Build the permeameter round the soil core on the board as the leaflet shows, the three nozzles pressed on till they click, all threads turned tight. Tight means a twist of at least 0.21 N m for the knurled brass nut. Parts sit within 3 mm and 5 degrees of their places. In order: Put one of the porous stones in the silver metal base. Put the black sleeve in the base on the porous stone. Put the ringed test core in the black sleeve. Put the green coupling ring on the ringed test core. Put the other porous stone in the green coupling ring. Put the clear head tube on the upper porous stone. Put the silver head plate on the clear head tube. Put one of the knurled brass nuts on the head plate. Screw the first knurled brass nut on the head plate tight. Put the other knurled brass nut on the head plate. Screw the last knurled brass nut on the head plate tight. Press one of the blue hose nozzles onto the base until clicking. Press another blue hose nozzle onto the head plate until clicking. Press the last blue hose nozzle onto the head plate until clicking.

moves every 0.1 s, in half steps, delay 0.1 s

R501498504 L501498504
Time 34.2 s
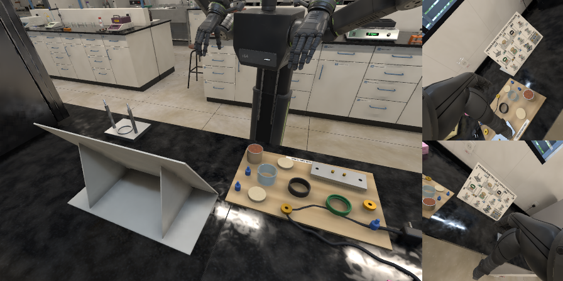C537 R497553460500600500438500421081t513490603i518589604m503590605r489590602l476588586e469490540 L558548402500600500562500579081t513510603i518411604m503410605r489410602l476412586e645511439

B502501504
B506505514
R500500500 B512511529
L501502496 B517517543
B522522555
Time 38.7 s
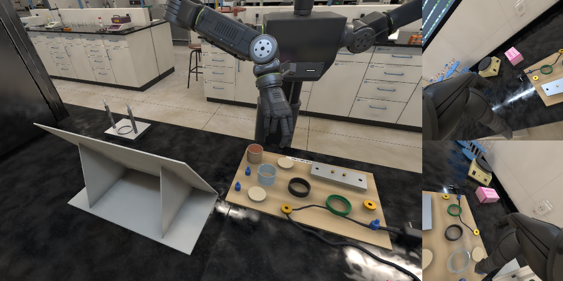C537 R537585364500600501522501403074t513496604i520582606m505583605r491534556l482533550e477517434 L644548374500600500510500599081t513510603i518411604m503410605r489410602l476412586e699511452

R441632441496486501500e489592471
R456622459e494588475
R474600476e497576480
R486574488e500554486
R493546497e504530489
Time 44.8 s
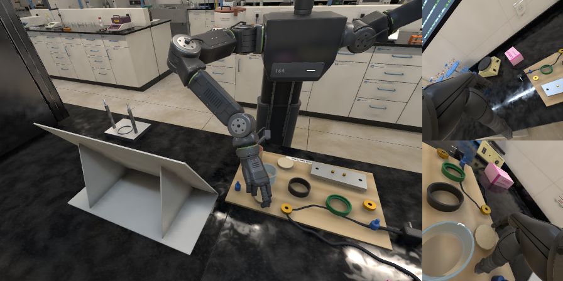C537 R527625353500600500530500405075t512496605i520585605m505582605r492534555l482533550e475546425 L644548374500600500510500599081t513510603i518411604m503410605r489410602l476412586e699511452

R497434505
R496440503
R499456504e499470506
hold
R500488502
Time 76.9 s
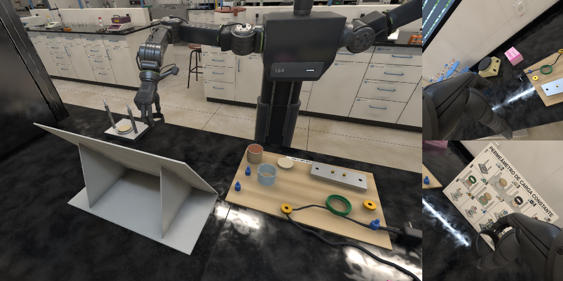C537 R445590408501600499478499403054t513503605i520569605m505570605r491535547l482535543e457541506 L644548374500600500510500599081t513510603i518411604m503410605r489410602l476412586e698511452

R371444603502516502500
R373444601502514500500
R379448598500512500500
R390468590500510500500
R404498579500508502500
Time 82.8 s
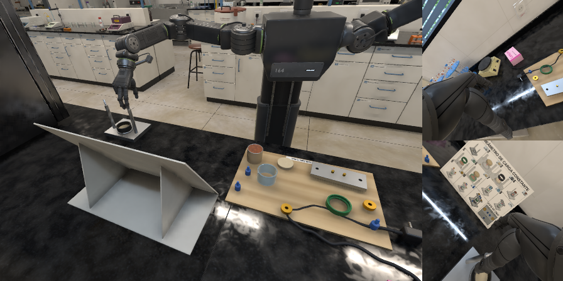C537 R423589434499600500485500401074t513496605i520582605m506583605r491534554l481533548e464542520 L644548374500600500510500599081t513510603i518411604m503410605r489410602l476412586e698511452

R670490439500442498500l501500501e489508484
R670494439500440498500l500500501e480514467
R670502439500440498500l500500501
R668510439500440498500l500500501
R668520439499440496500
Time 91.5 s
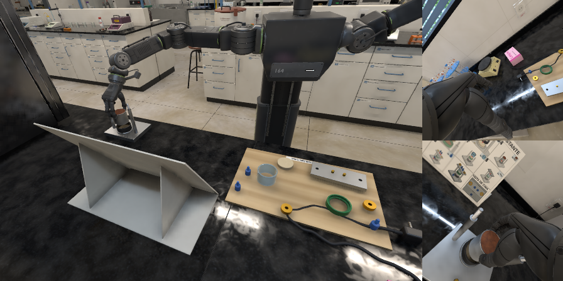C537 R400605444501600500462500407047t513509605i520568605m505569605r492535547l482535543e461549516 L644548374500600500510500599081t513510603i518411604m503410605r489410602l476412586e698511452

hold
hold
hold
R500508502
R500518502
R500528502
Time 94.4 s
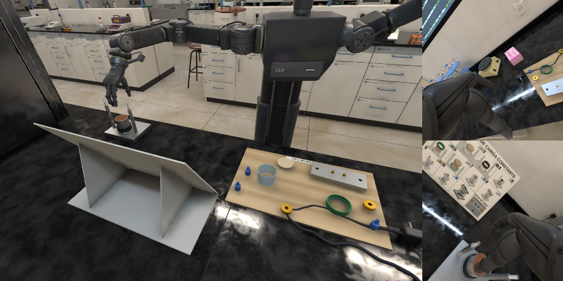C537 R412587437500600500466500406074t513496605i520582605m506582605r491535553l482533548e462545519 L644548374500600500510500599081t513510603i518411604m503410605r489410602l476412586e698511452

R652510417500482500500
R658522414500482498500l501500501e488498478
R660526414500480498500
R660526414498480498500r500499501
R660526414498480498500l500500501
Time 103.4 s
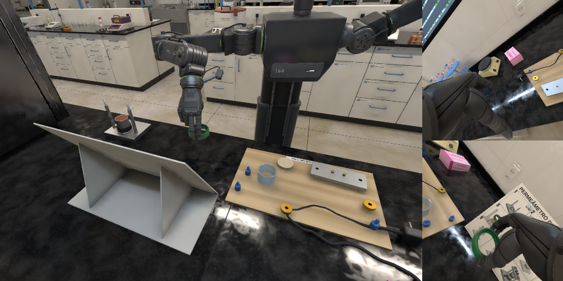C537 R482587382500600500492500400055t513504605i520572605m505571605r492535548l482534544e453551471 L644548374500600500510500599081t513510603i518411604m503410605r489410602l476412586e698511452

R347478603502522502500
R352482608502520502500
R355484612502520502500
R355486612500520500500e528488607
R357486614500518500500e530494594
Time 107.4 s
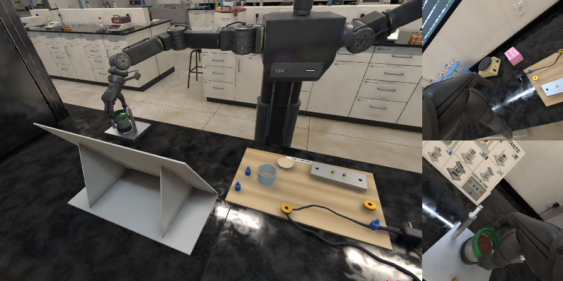C537 R399606444500600500462500408054t513504605i520572605m505571605r492536547l481535543e461551516 L644548374500600500510500599081t513510603i518411604m503410605r489410602l476412586e698511452

R502518502
R502512502
hold
hold
hold
hold
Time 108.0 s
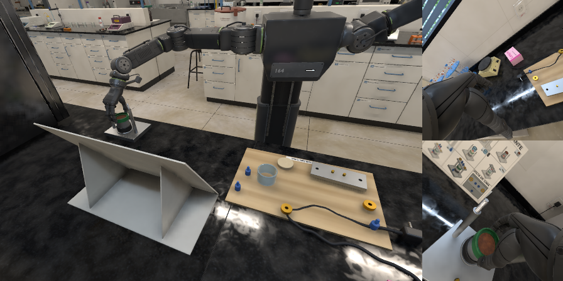C537 R400609444499600500462499408054t513505605i520572605m505571605r492536547l481535543e461552515 L644548374500600500510500599081t513510603i518411604m503410605r489410602l476412586e698511452

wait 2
R500498502t501510500i499495500m501495499
R500496502t501500500i500499500m500499500
Rt500499500i500501500m500501500
R502492500t500499500i500502500m500502500
R502476502t499499500i500503500m500503500
R504452499t500498500i500503500m500503500
R511414496500498500500t500493500i500508500m500509500r500499503l500499503e506490511
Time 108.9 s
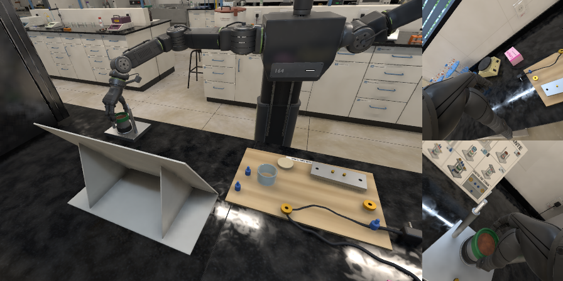C537 R399608444499600500462500408060t513502604i520574605m505573605r492536547l481535543e461552515 L644548374500600500510500599081t513510603i518411604m503410605r489410602l476412586e698511452

R521382490500496500500t500495500
R537372481500492500500r500498506l501498505
R558384470500490500500r500500503l501499503
R581420454500484498500r500500503l500500502
R604458442500480498500r500500502l500500501
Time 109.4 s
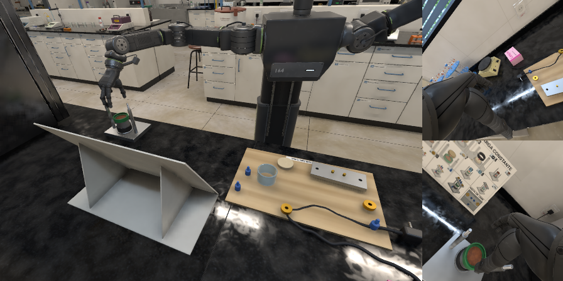C537 R404588441499600500465499406073t513496604i520582605m505582605r492534552l482533547e462548517 L644548374500600500510500599081t513510603i518411604m503410605r489410602l476412586e698511452

R624492428500474498500l500500501
R638514420500470500500l500500501
R648528416500466498500r500500501l500500501e491504485
R652534413500466498500
R654534413500464498500r500499501l501499501
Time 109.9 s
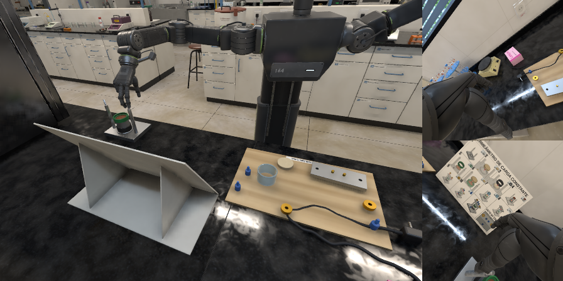C537 R427585427499600500481500402073t513496604i520582605m505582605r492534554l482533549e462546517 L644548374500600500510500599081t513510603i518411604m503410605r489410602l476412586e698511452

R654534413500464498500
R654534417500464498500
R657534421500464498500
R660534426500464498500
R663534432500462498500
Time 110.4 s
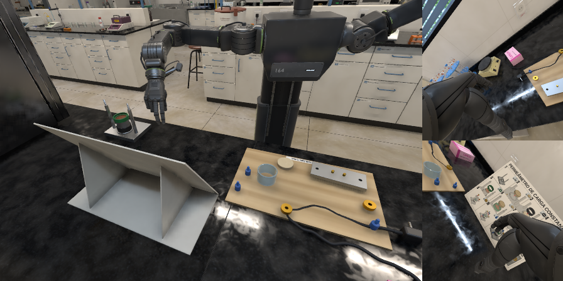C537 R457592410499600500504500400073t513496604i520582605m505582605r492534555l482533550e457546507 L644548374500600500510500599081t513510603i518411604m503410605r489410602l476412586e698511452

R666534441500462498500
R668536449500462498500
R671534457500464498500
R672534463499464496500
R673534468499466496500
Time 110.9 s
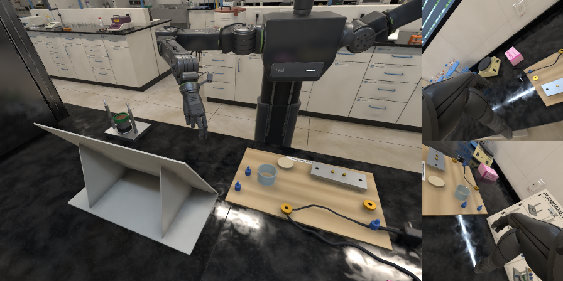C537 R489599397499600501529501404073t513496604i520582605m505582605r492534555l482532550e453549487 L644548374500600500510500599081t513510603i518411604m503410605r489410602l476412586e698511452

R672534471498466498500e513528362
R672532473498468498500e526528354
R672532471498472498500e541526345
R672532473500476498500e556532342
R668532473500480498500
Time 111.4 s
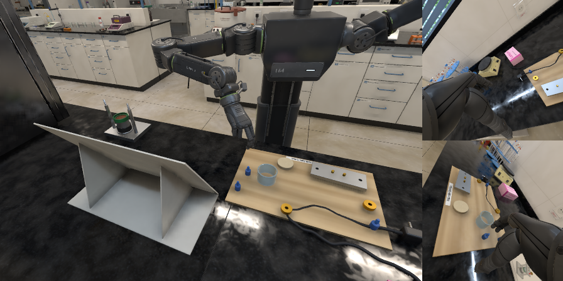C537 R523606390500600500550500413073t513496604i520582605m505582605r492534555l482532550e455555460 L644548374500600500510500599081t513510603i518411604m503410605r489410602l476412586e698511452

R652530476500484498500
R630528480500486498500
R599524485498490500500
R569522490
R538514496498496500500
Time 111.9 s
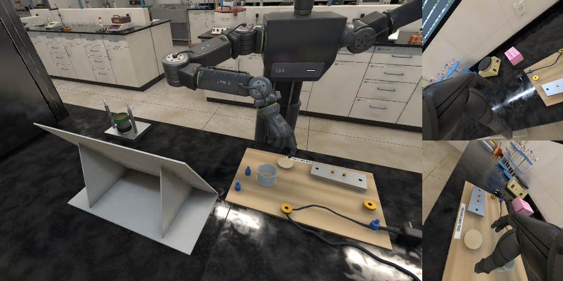C537 R552612385500600501559501420073t513496604i520582605m505582605r492534555l482532550e469562434 L644548374500600500510500599081t513510603i518411604m503410605r489410602l476412586e698511452

R518508499
hold
hold
hold
hold
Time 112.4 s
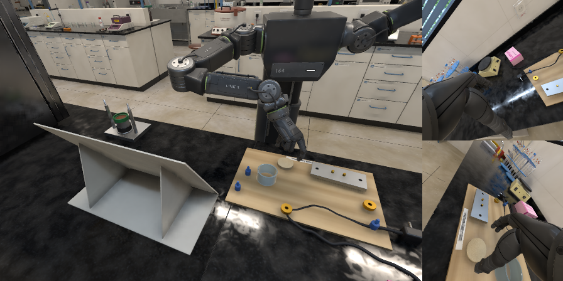C537 R557614384500600500561500421073t513496604i520582605m505582605r492534555l482532550e472564430 L644548374500600500510500599081t513510603i518411604m503410605r489410602l476412586e699511452

R498498502
R496498503
R495498505
hold
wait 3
R498514502t500505500i500494500m500495500
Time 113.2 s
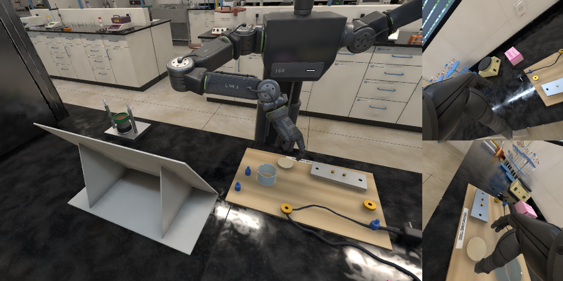C537 R556614385500600500561500421073t513496604i520582605m505582605r492534555l482532550e472564431 L644548374500600500510500599081t513510603i518411604m503410605r489410602l476412586e698511452

R498530502
R498552502t499505500i500495500m500495500
R498564502t499505500i500494500m500495500
R498560502t500505500i500494500m500495500
R498548502t500505500i500494500m500495500
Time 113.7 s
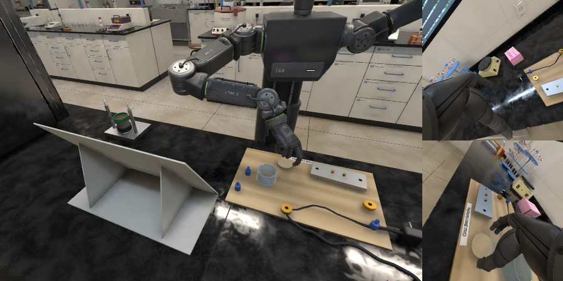C537 R556622385500600500561500421059t512503605i520574605m505575605r492534555l482532550e472567432 L644548374500600500510500599081t513510603i518411604m503410605r489410602l476412586e698511452

R498528502t500504500i500494500m500495500
Rt500504500i500495500m500495500
Rt500504500i499500500m500495500
Rt500499500m500495500
Rt500504500i499497500m500498500
Rt501512499i500493500m500496499r500501498l500501499
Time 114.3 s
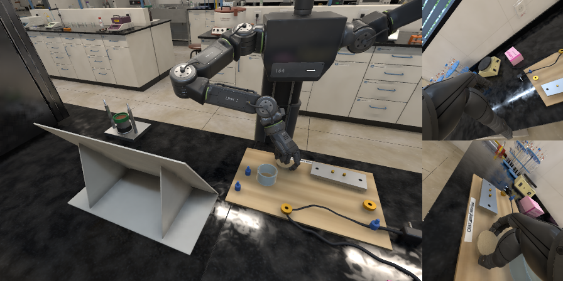C537 R556627385500600500561500421050t513507605i520569605m505568606r492534555l482532550e473570432 L644548374500600500510500599081t513510603i518411604m503410605r489410602l476412586e698511452

Rt501519498i500491499m500493498r500500497l500500498
Rt501519498i500491499m500492498
Rt501520497i499489499m500491498r500500498l501500498
Rr500500498l501501498
Rm500491498r500500498
Rr500500498l500500498
hold
R500500502r500500498l500500498
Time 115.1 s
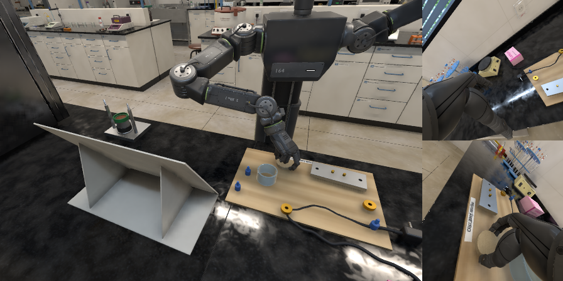C537 R556627385500600500561500421046t513509604i520568605m505568605r492534550l482533545e473571432 L644548374500600500510500599081t513510603i518411604m503410605r489410602l476412586e698511452

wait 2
R496480503500502498500r499501499l500501499e496484499
R487458504500504498500
R457430509500508500500
R422414517500514500500
R386412523500520500500r500501499l500501499
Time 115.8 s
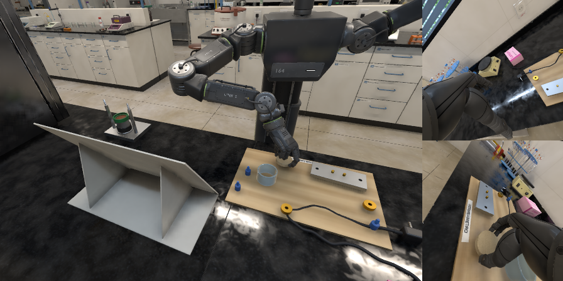C537 R554622385501600500559500420046t513509604i520568606m505568605r491535548l482534543e471567433 L644548374500600500510500599081t513510603i518411604m503410605r489410602l476412586e698511452

R359420528500526500500
R345430530500528500500
R339436532500530500500
R337438534500532502500
R337438534500534502500
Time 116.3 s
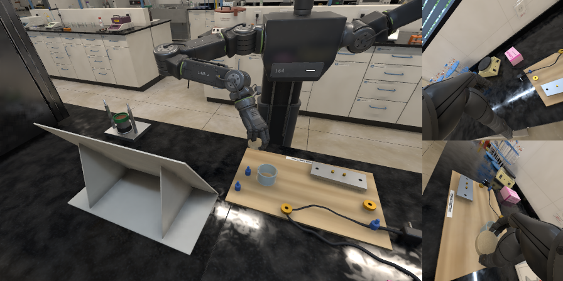C537 R528606390501600499545499411046t513509604i520568606m505568605r491535547l482535543e457556456 L644548374500600500510500599081t513510603i518411604m503410605r489410602l476412586e699511452

R335438534502534502500
R335438534502534500500
R334440536500534500500
R335444542500536500500e505484615
R336448548500536502500
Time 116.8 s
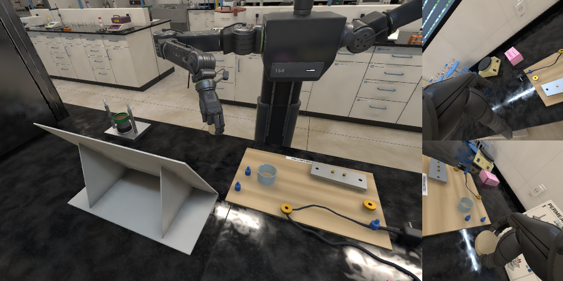C537 R496595396501600500524500403046t513509604i520568606m505568605r491535547l482535543e452549484 L644548374500600500510500599081t513510603i518411604m503410605r489410602l476412586e698511452

R337454556500536502500
R339462566500536500500
R340468574500536500500e525500589
R343474581500538500500
R344480587500538502500
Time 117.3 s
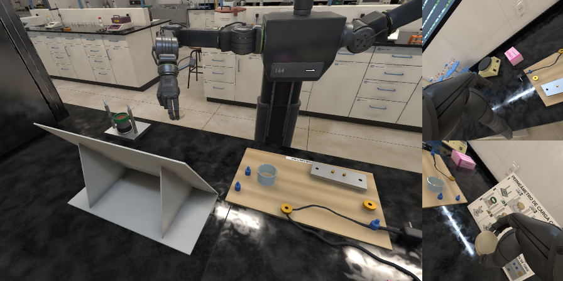C537 R463586407501600499500499400046t513509604i520568606m505568605r491535547l482535543e456547504 L644548374500600500510500599081t513510603i518411604m503410605r489410602l476412586e698511452

R347484591500536502500
R347486593500534502500
R348486595502530502500e519506537
R348488595502528502500
R351492592502524502500
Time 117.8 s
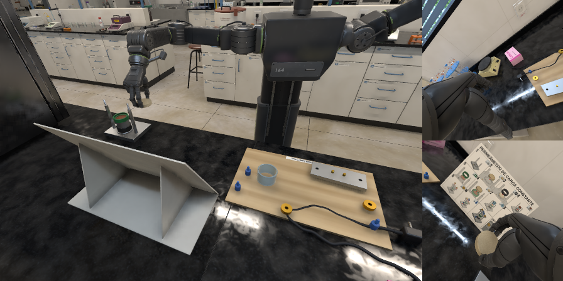C537 R433583424501600499476499403046t513509604i520568606m505568605r491535547l482535543e461547517 L644548374500600500510500599081t513510603i518411604m503410605r489410602l476412586e698511452

R359502589500520502500t502519497i498489498r500501500
R377528578500516502500
R399556564500512502500
R429584547
R455596532500506502500
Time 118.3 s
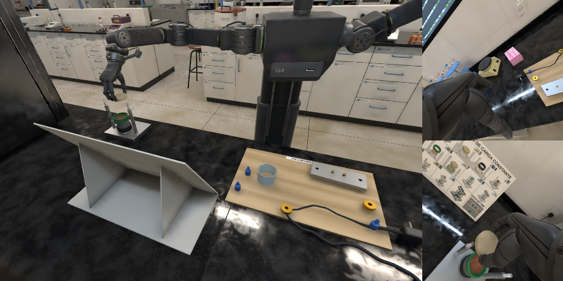C537 R406586440501600499464500407046t513509604i519567605m505568605r492536547l482535543e462549517 L644548374500600500510500599081t513510603i518411604m503410605r489410602l476412586e698511452

R477588518
R490568510
R497540505
hold
hold
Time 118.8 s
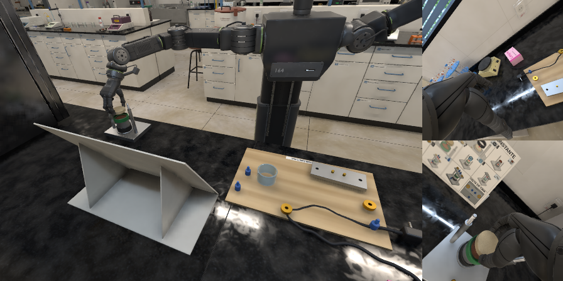C537 R400601444501600499461500408046t513509604i519567605m505568605r492536547l482535543e461552516 L644548374500600500510500599081t513510603i518411604m503410605r489410602l476412586e698511452

R502500502500500502500
R502498502
hold
R500502502
R500512502
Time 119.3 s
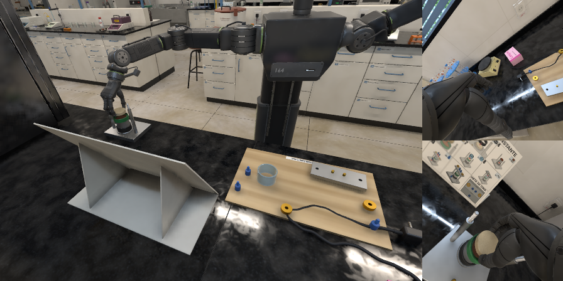C537 R400602444500600500461500408046t513509604i519567605m505568605r492536547l482535543e461552516 L644548374500600500510500599081t513510603i518411604m503410605r489410602l476412586e698511452

R498520502
R500524502
R500520502
hold
Rt500520498m501491499
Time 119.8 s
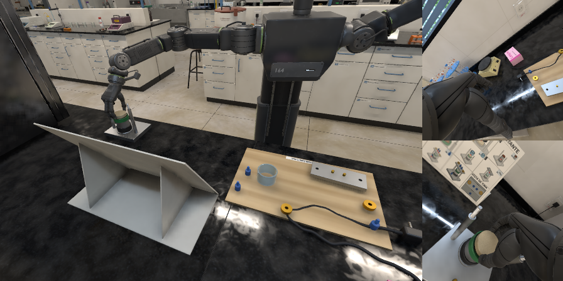C537 R400606444500600500461500408046t513509604i519567605m505568605r492536547l482535543e461553516 L644548374500600500510500599081t513510603i518411604m503410605r489410602l476412586e698511452

hold
hold
hold
hold
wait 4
R502498502t501510499i500495499m500496499
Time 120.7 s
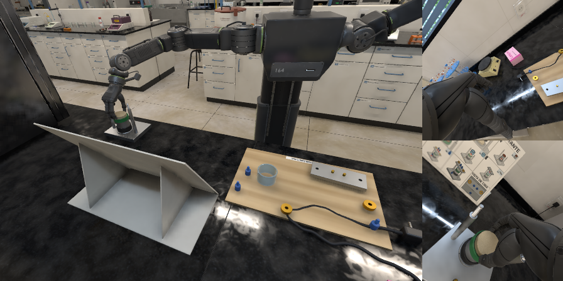C537 R400606444500600499461499408047t512508605i519567605m506568605r492536547l482535543e461553516 L644548374500600500510500599081t513510603i518411604m503410605r489410602l476412586e698511452

R502496502t501500500i500499500m500499500
Rt500499500i500501500m500501500
Rt500499500i500502500m500502500
Rt500499500i500502500m500503500
Rt500498500i500503500m500503500
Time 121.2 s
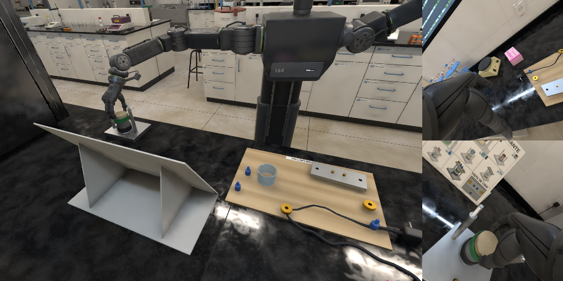C537 R400606444500600500461500408051t513506605i520569605m506570605r492536547l482535543e461553516 L644548374500600500510500599081t513510603i518411604m503410605r489410602l476412586e698511452

Rt500493500i500508500m500508500r500498502l500499503
Rt500490500i500512500m500512500r500498503
Rr500498506l501498505
Rl500500503
R502496502l500500502
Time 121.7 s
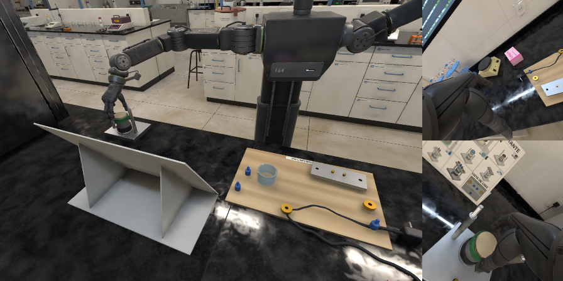C537 R400606444500600500461500408073t513496605i520582605m506582605r492534552l482533547e461552516 L644548374500600500510500599081t513510603i518411604m503410605r489410602l476412586e698511452

Rr500500502l500500501
Rr500500502l500500501
R502498502
Rl500500501
hold
Rl501499501
R502486502e503506504
R504466501
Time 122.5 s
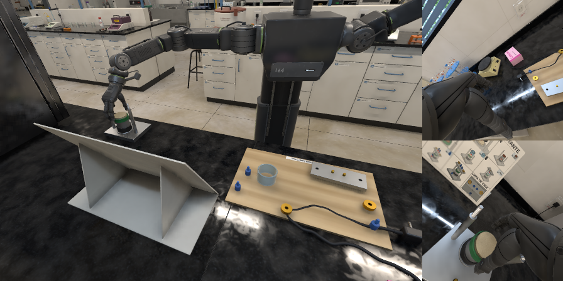C537 R400606444500600500461500408074t513496605i520582605m506583605r492534555l482533550e461552516 L644548374500600500510500599081t513510603i518411604m503410605r489410602l476412586e698511452

R511434496
R525402490500498500500
R545394478500494500500
R571410466500492500500
R599446451500488500500
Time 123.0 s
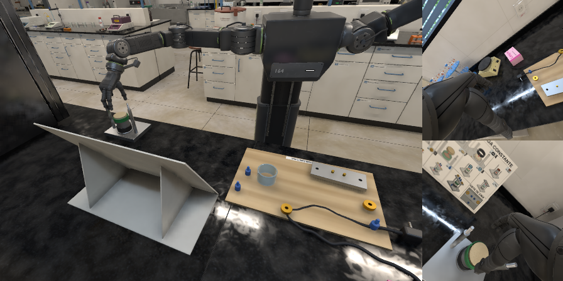C537 R404591441500600500463500407074t513496605i520582605m506583605r492534555l482533550e462551517 L644548374500600500510500599081t513510603i518411604m503410605r489410602l476412586e698511452

R627482434500486500500
R645508423500484498500e503494506
R657522419500482498500e497498496
R660528416500480498500e488502480
R662530416500480498500
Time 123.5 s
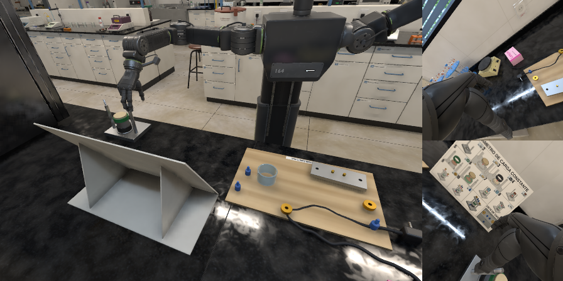C537 R429589428499600500472500404074t513496605i520582605m506583605r492534555l482533550e463548519 L644548374500600500510500599081t513510603i518411604m503410605r489410602l476412586e698511452

R664530415500478498500
R664530415500478498500
R664530415500478498500
R664530415498478498500
R664530415498478498500
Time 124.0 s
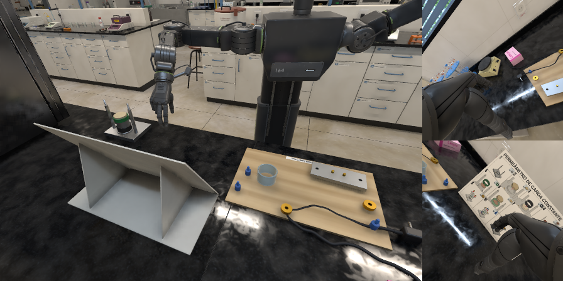C537 R461595410499600501486501401074t513496605i520582605m506583605r492534555l482533550e458547509 L644548374500600500510500599081t513510603i518411604m503410605r489410602l476412586e698511452

R664530417498478498500
R662530418500480498500
R662528418500480498500
R660528418500480498500
R662528418498482498500e519522324
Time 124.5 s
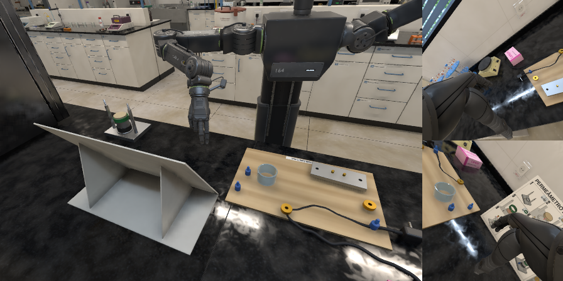C537 R493601393500600501500501400074t513496605i520582605m506583605r492534555l482533550e452550483 L644548374500600500510500599081t513510603i518411604m503410605r489410602l476412586e698511452

R660528418498484498500e540524321
R658528416498486498500e559522322
R651526422498488500500
R636526430498490500500
R610524445
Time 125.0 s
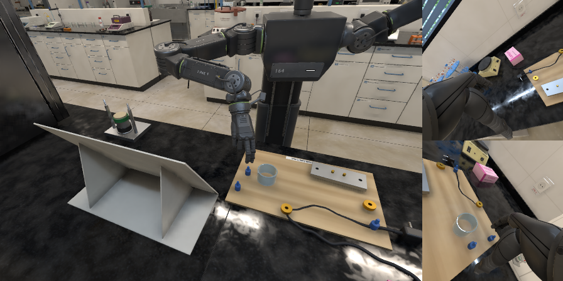C537 R524607376500600501510501401074t513496605i520582605m506583605r492534555l482533550e460555448 L644548374500600500510500599081t513510603i518411604m503410605r489410602l476412586e698511452

R580520460498496498500
R551516475
hold
hold
hold
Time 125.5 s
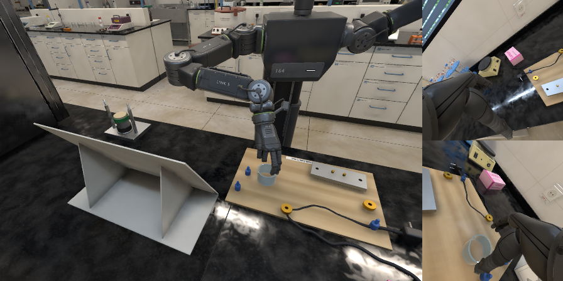C537 R538611369500600500512500401074t513496605i520582605m506583605r492534555l482533550e470559432 L644548374500600500510500599081t513510603i518411604m503410605r489410602l476412586e698511453

hold
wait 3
R496500503
hold
hold
hold
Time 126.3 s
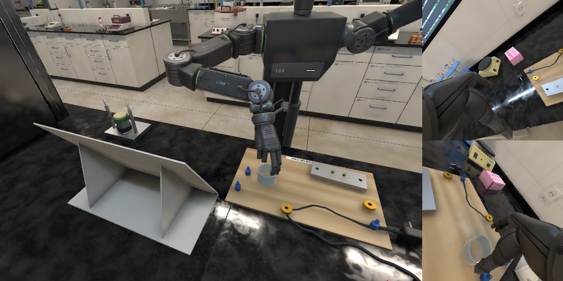C537 R537611369501600500512500401074t513496605i520582605m506583605r492534555l482533550e470559432 L644548374500600500510500599081t513510603i518411604m503410605r489410602l476412586e698511452

hold
R496510503500498502500
R494522503
R495540505
R496550503
R498548502
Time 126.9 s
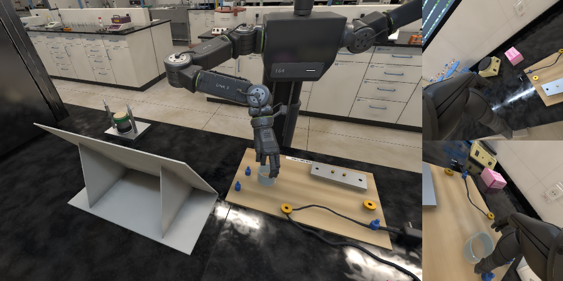C537 R537615369500600500513500401074t513496605i520582605m506583605r492534555l482533550e470561433 L644548374500600500510500599081t513510603i518411604m503410605r489410602l476412586e698511452

R500538502e506514497
R500522502e504506497
Re502500498
hold
hold
